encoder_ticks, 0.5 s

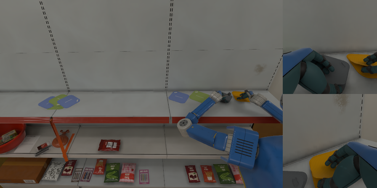R joints 54 29 -37 102 9 -85 111, 705 -45 1073, 58 47 -67, 70 -71 10, 41, tips 15 19 125, 21 73 128, 4 77 126. L joints 47 51 -32 106 -128 52 -102, 662 87 1072, 20 -72 -66, -98 -17 -11, 40, tips 15 -20 125, 21 -72 127, 4 -77 126. Torso joints 601. Base. Camera -522 611 1889, 82 11 -56, 12 -99 -3
2663,2379,1630,3208,2145,1081,3314,41,15,19,125,21,73,128,4,77,126,2580,2633,1683,3258,586,2638,892,40,15,-20,125,21,-72,127,4,-77,126,601,0,0,2048

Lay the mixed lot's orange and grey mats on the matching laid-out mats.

2681,2368,1625,3241,2145,1029,3324,60,15,9,124,21,85,125,4,84,125,2572,2656,1701,3322,582,2672,933,61,15,-9,124,21,-84,125,4,-85,125,602,0,0,2048
